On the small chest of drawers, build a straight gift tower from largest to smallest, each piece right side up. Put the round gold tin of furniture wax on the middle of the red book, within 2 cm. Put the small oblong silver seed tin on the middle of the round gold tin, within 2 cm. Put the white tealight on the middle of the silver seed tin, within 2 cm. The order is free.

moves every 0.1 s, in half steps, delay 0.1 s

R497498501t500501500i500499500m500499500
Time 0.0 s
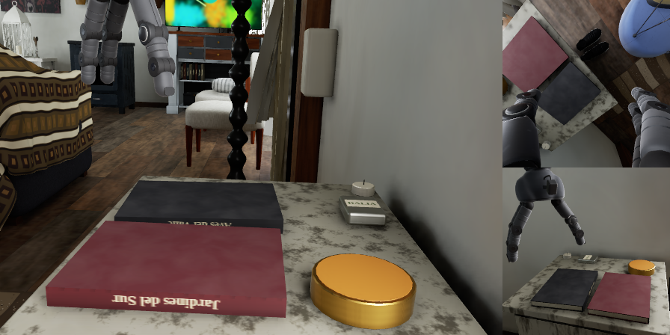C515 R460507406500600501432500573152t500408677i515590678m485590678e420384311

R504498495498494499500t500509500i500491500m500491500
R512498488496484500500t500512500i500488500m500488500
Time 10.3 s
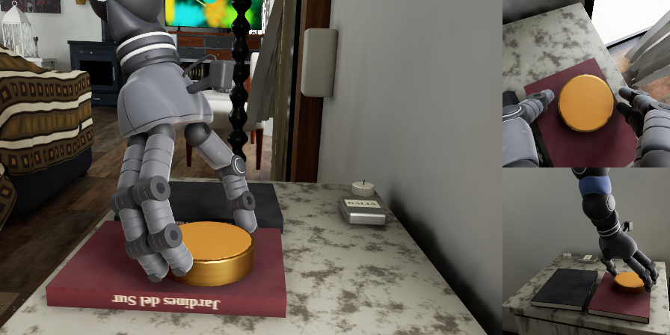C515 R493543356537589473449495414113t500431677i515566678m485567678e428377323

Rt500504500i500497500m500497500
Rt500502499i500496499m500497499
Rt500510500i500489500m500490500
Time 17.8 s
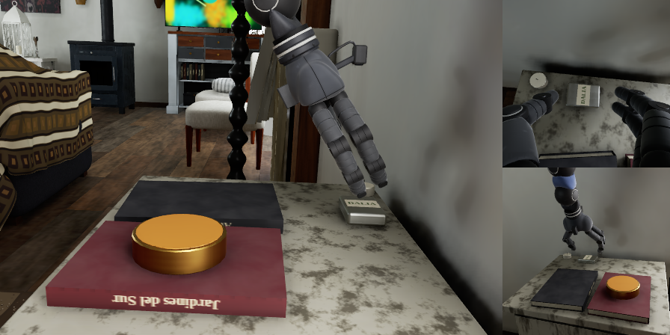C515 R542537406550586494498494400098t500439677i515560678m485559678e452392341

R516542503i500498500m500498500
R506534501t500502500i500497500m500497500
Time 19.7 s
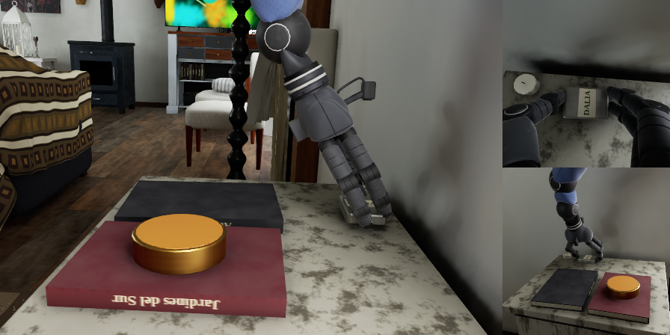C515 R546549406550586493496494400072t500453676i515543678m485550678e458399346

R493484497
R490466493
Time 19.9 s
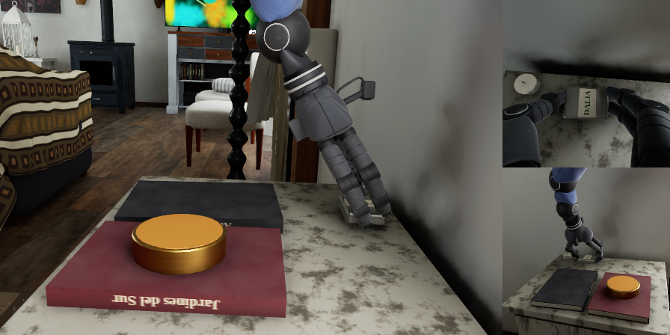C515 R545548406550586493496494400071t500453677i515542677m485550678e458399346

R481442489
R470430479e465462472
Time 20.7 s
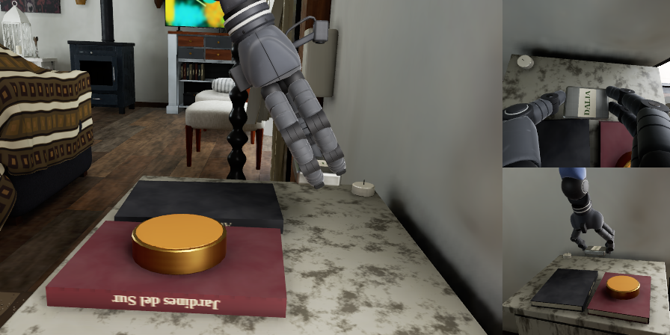C515 R520529387551586493496495400071t500453677i515542678m485550678e434370336

R411480436
R409484435e438462473
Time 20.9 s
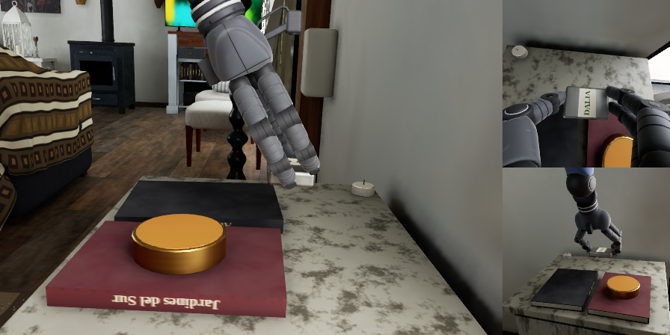C515 R513528382551586493496495400071t500453677i515542678m485550678e430368334

R415494437
R421500442
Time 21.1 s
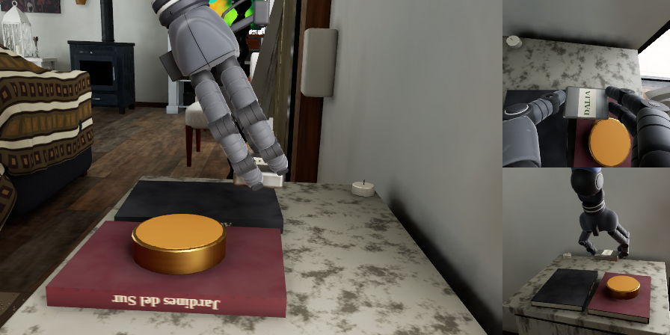C515 R504526375551586493496494400071t500453677i515542678m485550678e422363331

R433506450
R444508460
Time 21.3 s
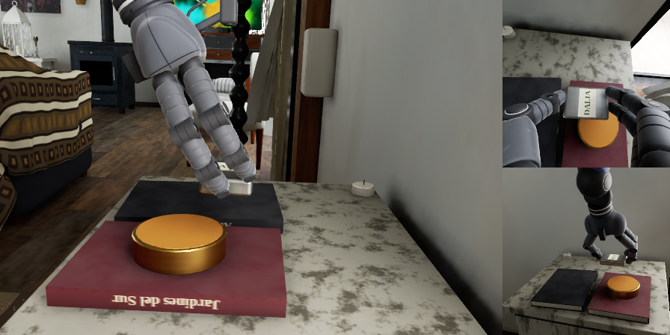C515 R496527369551586493496494400071t500453677i515542678m485550678e416360327

R458506471e474510470
R470504479e481514471
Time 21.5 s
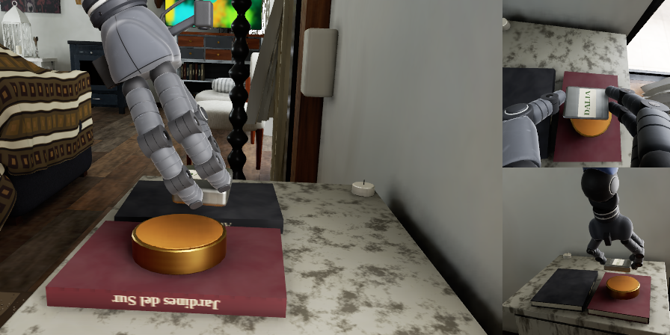C515 R490528365551586493496494400071t500453677i515542678m485550678e412359325

R484502488
R493498497
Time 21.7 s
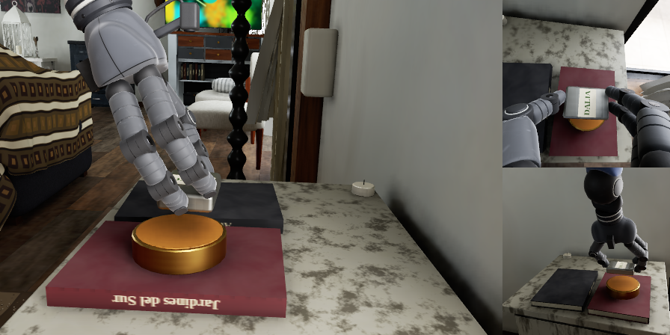C515 R488529363551586493496494400071t500453677i515542678m485550678e409360322

hold
hold
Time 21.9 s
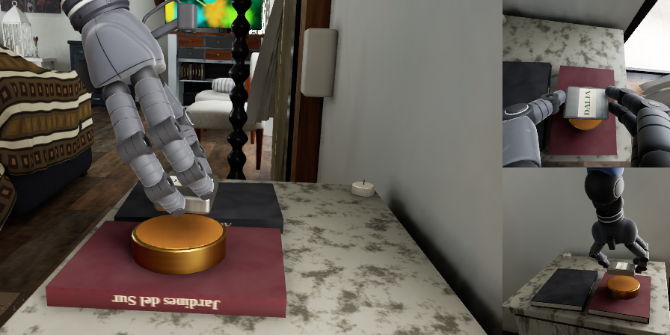C515 R487529362550586493496494400071t500453677i515542678m485550678e409360321

R492508498
R488520497
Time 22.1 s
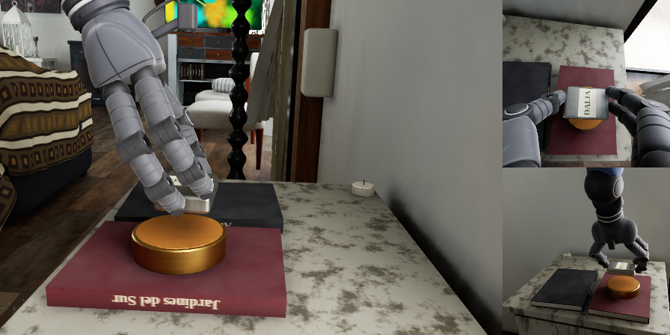C515 R487529362550586493496494400071t500453677i515542678m485550678e409360321

R488528497
R492530498
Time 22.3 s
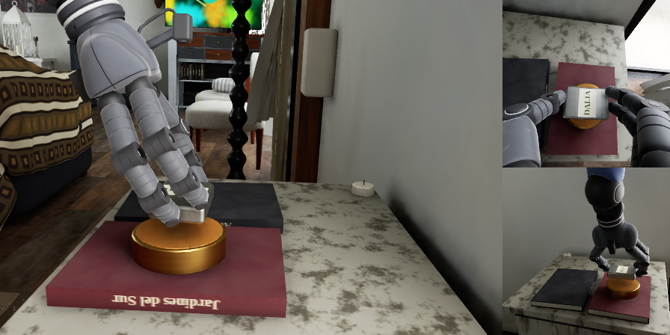C515 R486533362550586493496494400071t500453677i515542678m485550678e410362321

R494522499
R496510500
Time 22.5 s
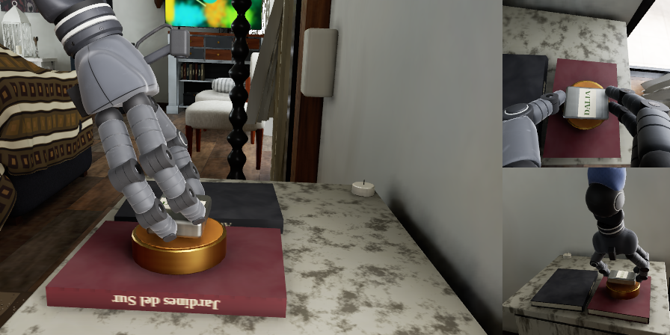C515 R486536362550586493496494400071t500453677i515542678m485550678e412365319

R497502501
hold
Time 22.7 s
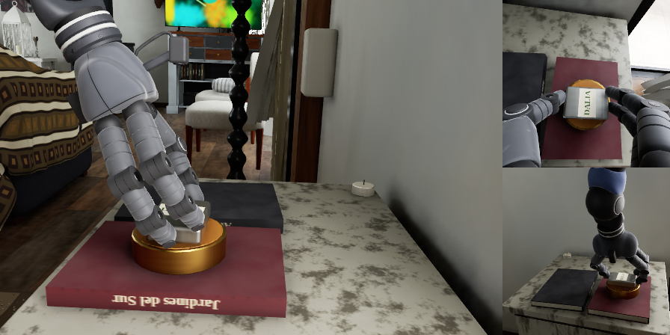C515 R485537362550586493496494400071t500453677i515542678m485550678e413366319

hold
Rt500505500i500499500m500494500
Rt500501500i500499500m500499500
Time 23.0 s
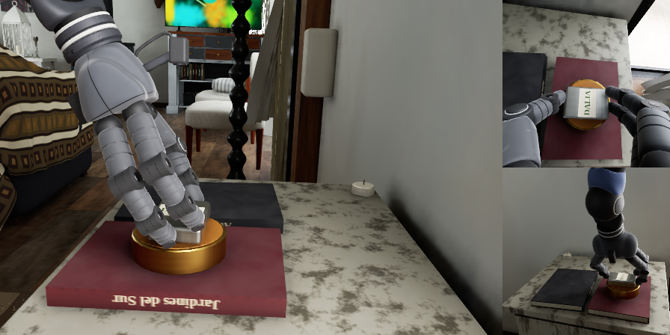C515 R485537362550586493496494400071t500453677i515542678m485550678e413367319

Rt500499500i500502500m500501500
Rt500497500i500503500m500503500
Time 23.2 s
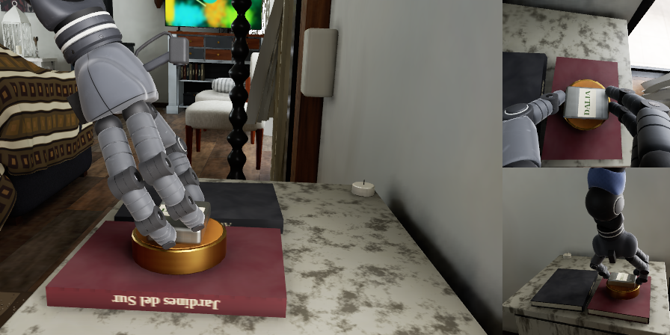C515 R485537362550586493496494400073t500452677i515543678m485551678e413367319

Rt500496500i500505500m500504500
Rt500494500i500510500m500506500
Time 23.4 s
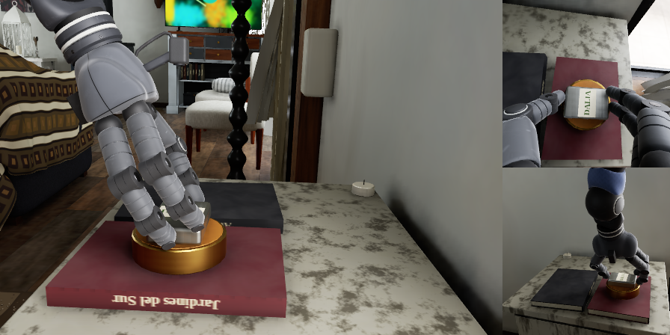C515 R485537362550586493496494400075t500450677i515544677m485552678e413367319

Ri500511501m500503500
Ri500507501m500499500
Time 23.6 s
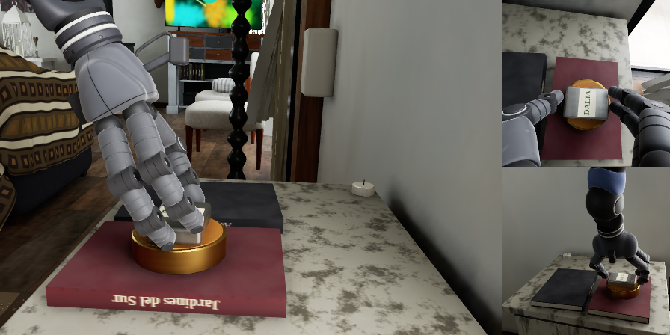C515 R485537362550586493496494400085t500446677i515552678m485556678e413367319

Ri500502500
hold
hold
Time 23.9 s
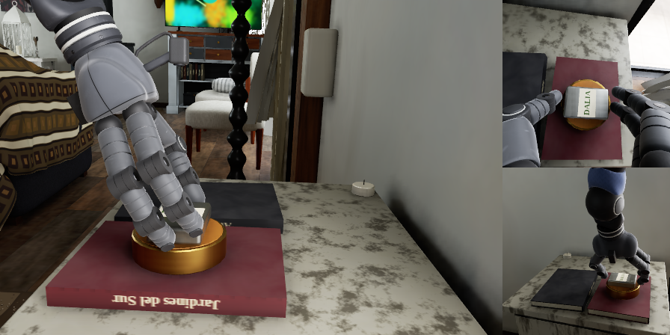C515 R485537362550586493496494400086t500445677i515554678m485554678e413367319

hold
R497478501t500496500i500503500m500503500
R499458502
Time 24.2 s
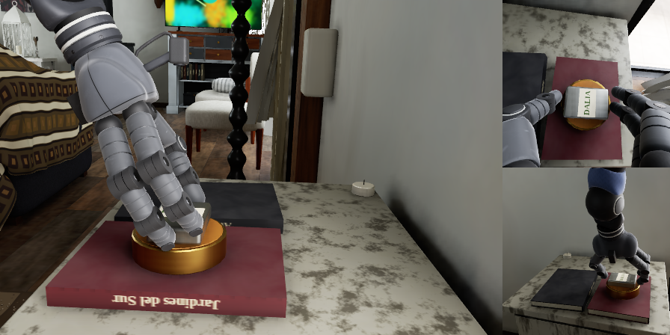C515 R485537362550586493496494400086t500445677i515554678m485554678e413367319

R508442515t500497500i500503500
R523438531t500505500i500495500m500496500
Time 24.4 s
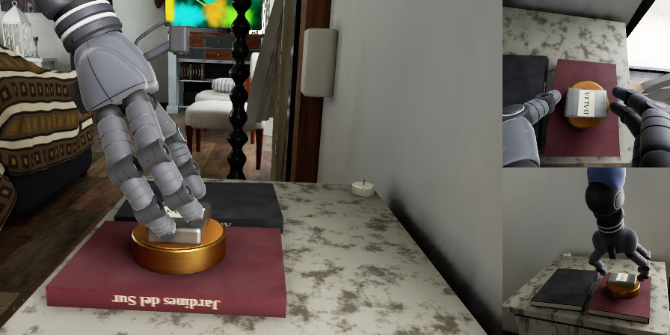C515 R486533362550586493496494400091t500442677i515555678m485556678e411363320

R544458552t500512500i500488500m500489500
R561484571498500499500i500488500m500489500e561518534
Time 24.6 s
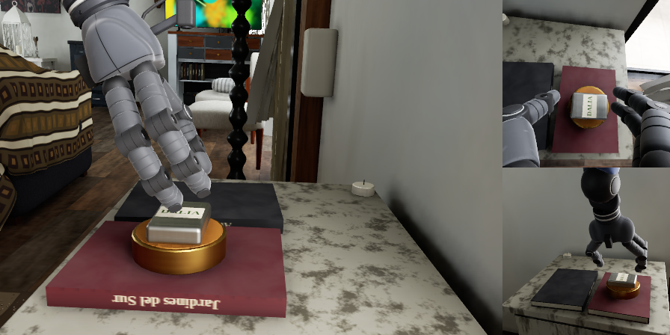C515 R489525367550586493496494400087t500445677i515554678m485555678e411359324

R570500582t500511500i500488500m500488500e581532539
R567500583498498499500t500501500i500499500m500499500e578536537
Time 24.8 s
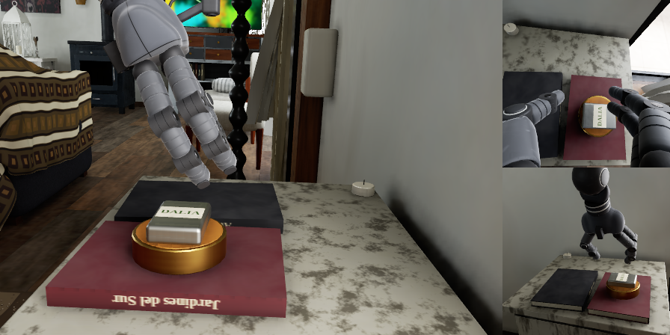C515 R497525375550586492496493400071t500453677i515545678m485547678e419362329

R565496582t500504499i500497499m500497499e573536537
R565496582499498497500t500503500i500497500m500496500e572538543
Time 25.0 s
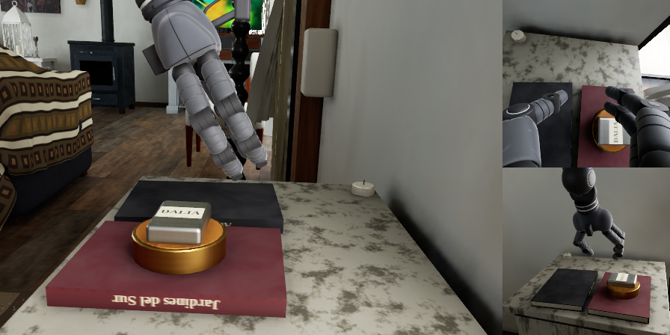C515 R504525384550586492497493400067t500455677i515543678m485544678e427365334

R566498580t500505500i500495500m500495500
R567500583498498499500t500505500i500496500m500495500
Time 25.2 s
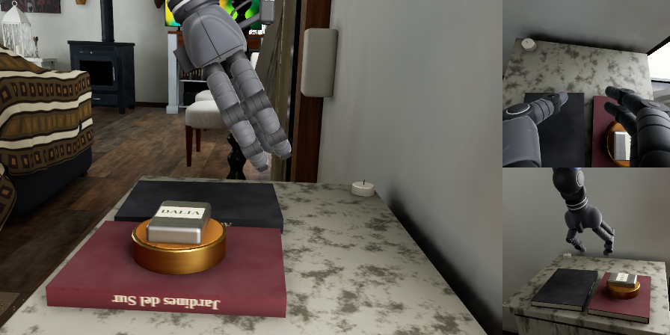C515 R510525391551586492497492400063t500457676i515542678m485543678e431366337

R566502580t500502500i500499500m500498500e566532562
R565504582499498497500t500506499i500496500m500495499e563534563
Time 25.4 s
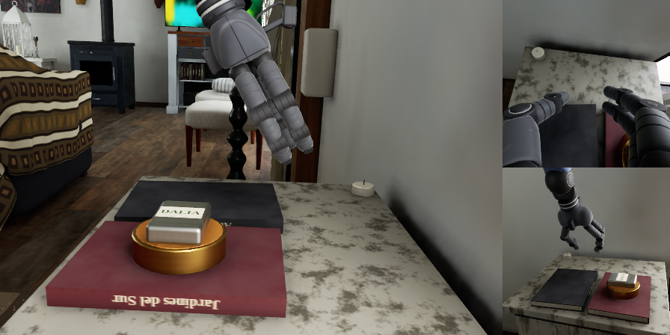C515 R518526400550586491497491400058t500459677i515539678m485540678e438370343

R563508581499498497500t500502500i500499500m500499500e562564532
R562512578t500500501m500499500e565592509
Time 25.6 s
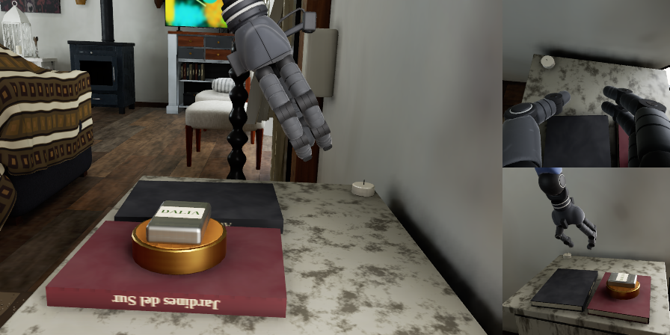C515 R527527411551586491498490400052t500463676i515537678m485537678e449376352

R559518568t500498500e557572525
R554520563499498497500t500499500e549538559
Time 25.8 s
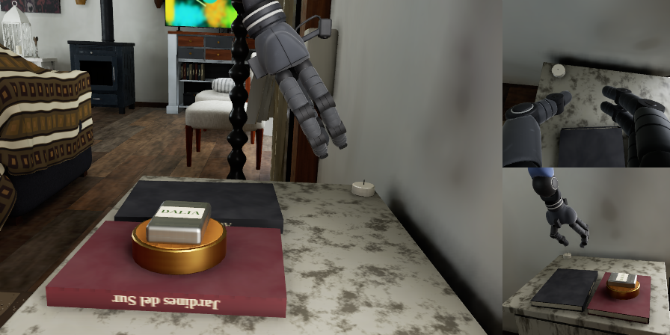C515 R532528417551586490498490401052t500462677i515537678m485537678e452381352

R546518562
R539516554499498497500
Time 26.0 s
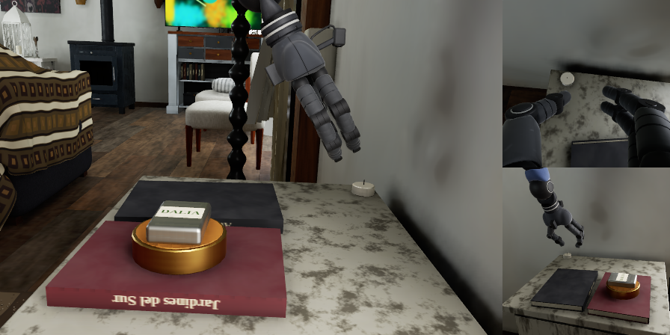C515 R539531424551586490498490401054t500461677i515537678m485537678e457385360

R531514541
R524512529
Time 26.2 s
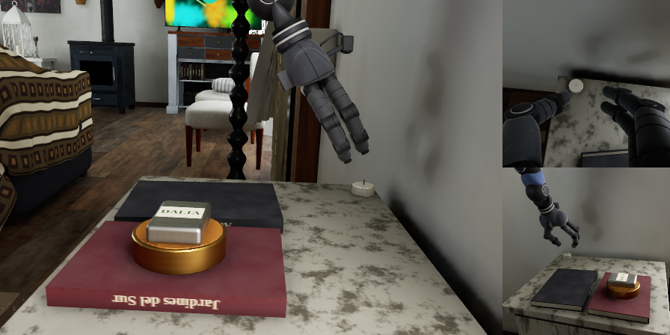C515 R544534432551585489499489401054t500461677i515537678m485537678e462386370

R514504518
hold
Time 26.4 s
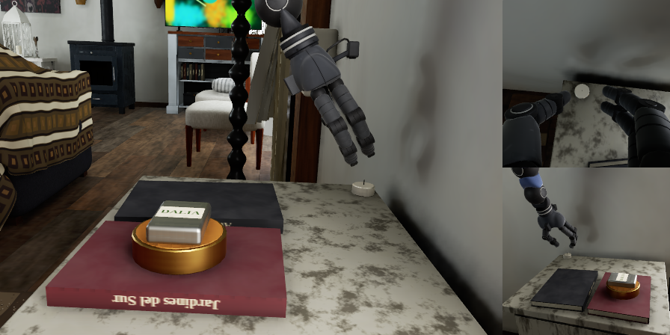C515 R546535434551585490499489401054t500461677i515537678m485537678e463387372

hold
hold
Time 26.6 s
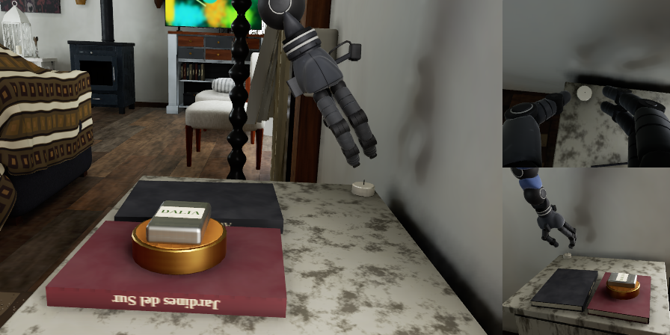C515 R547535435551585490499489401054t500461677i515537678m485537678e463387373

R507506499
R518516500
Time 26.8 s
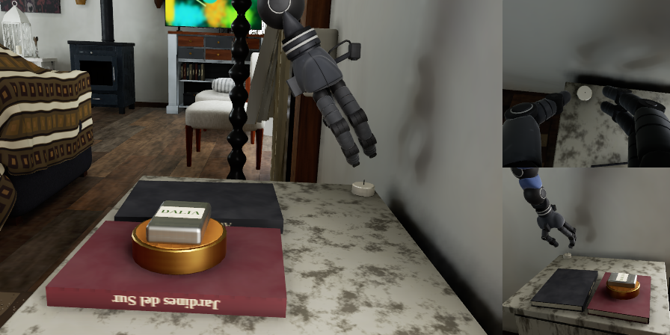C515 R547535435552585490499489401054t500461677i515537678m485537678e463387373

R524532500t500503500i500498500m500498500
R527542499i500497500m500497500
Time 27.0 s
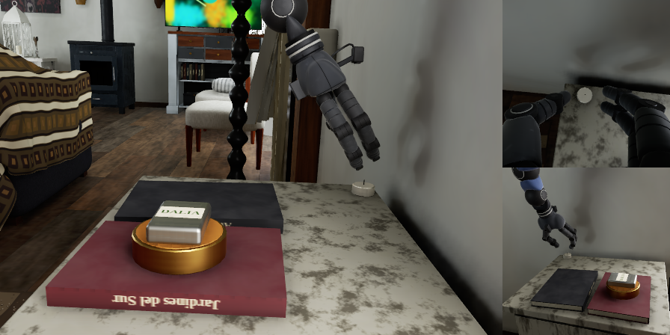C515 R549537435552585490499489401054t500461677i515537678m485537678e464389374

R519542498t500502500i500499500m500499500
R506534501t500505499i500496500m500496500
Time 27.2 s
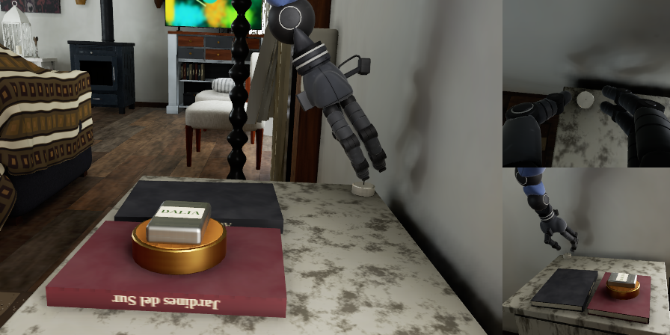C515 R553544435551585490499489401049t500464677i515536678m485536678e467393378

R500522500t500504500i500496500m500495500
R498512499i500496500
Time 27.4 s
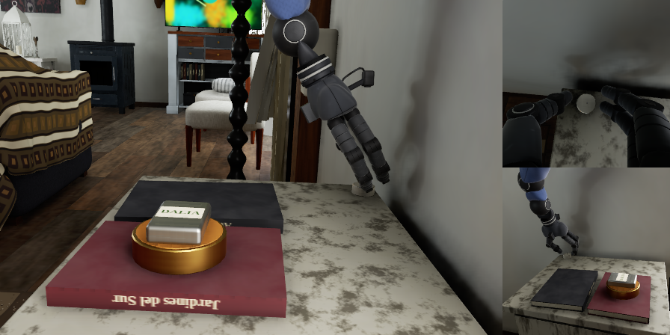C515 R554547435551585490499489401048t500465676i515535678m485535678e468394378

Rt500502500m500498500
Rt500500501
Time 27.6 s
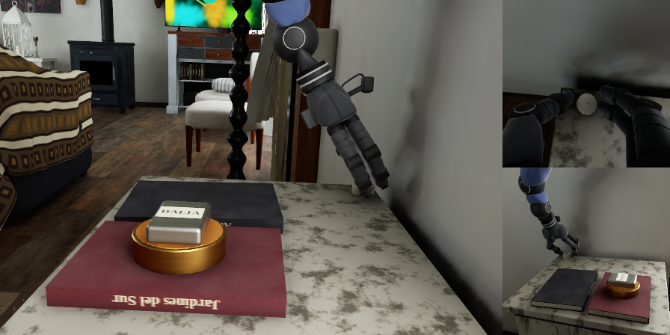C515 R554549435552585490499489401042t500468676i515532678m485532678e469395379

hold
Rt500508500i500493500m500492500
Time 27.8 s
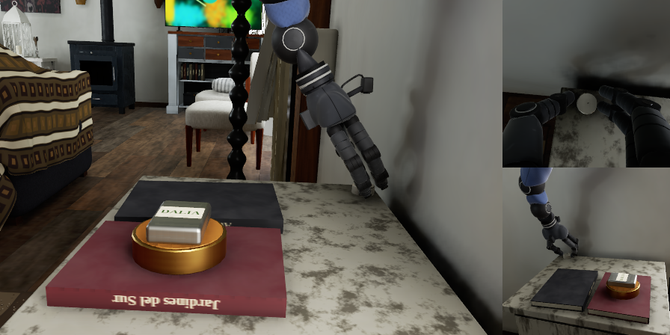C515 R554549435552585490499489401041t500468677i515531678m485531678e469396379

Rt500512500i500489500m500489500
Ri500489500m500488500
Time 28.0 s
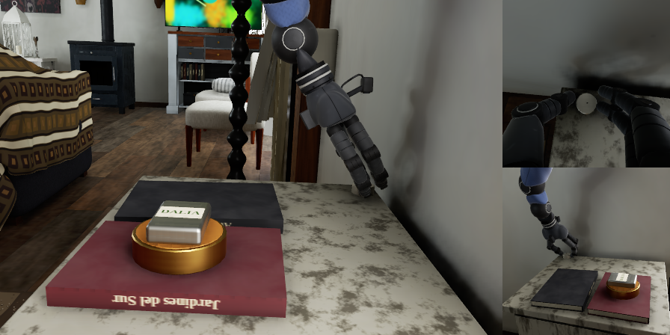C515 R554548434552585490499489401031t500474677i515526678m485528678e469395379

Rt500501499i500501500m500499499
Rt500502497i500503499m500497498
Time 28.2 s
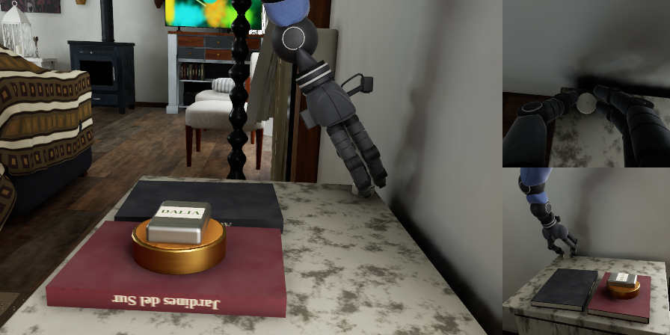C515 R553548435552585490499489401028t500474678i515522678m485528679e469395379

Rt500506497i500501499m500494497
Ri500498499m500493498
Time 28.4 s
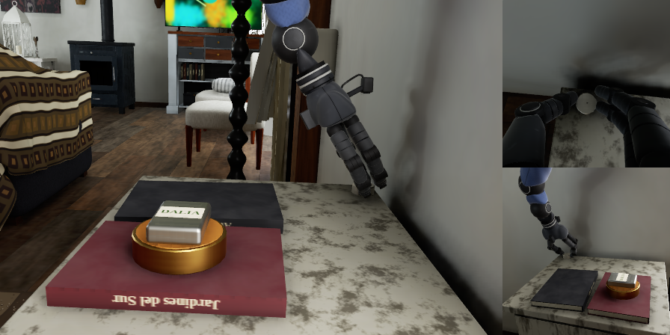C515 R554549435552585490499489401030t500474676i515525677m485528678e469395379

R497498501
Rt500506498i500498499m500492498
Ri500498500m500492499
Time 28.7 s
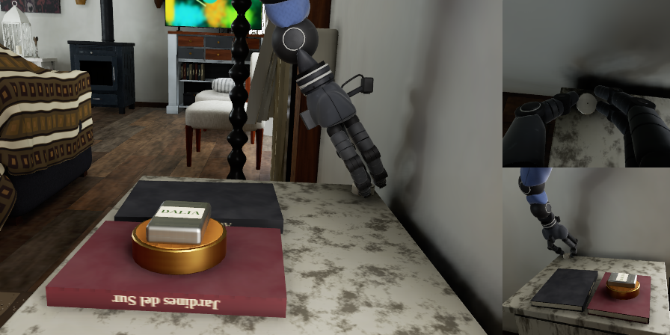C515 R554549435552585490499489401028t500475676i515523677m485528678e469395379

hold
R496490498
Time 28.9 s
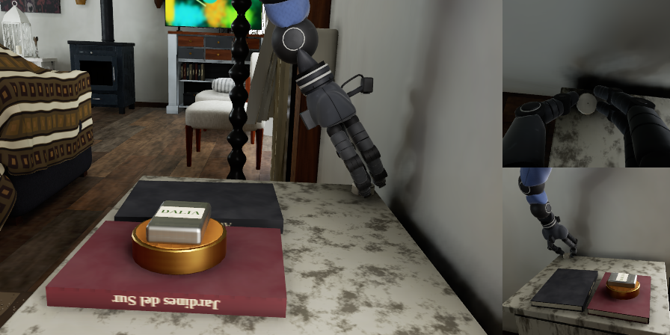C515 R554549435552585490499489401027t500476676i515522677m485529678e469395379

R494478495
R489458490t500505499m500491498
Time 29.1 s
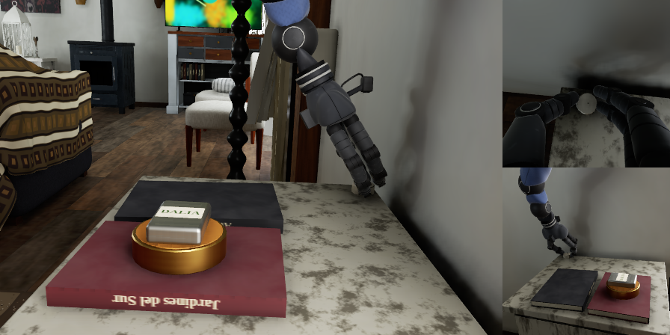C515 R553547434552585490499489401027t500476676i515521677m485529679e468394378

R485438486t500502500i500502501m500493498e480478462
R474426476500502500500i500503501e473474450
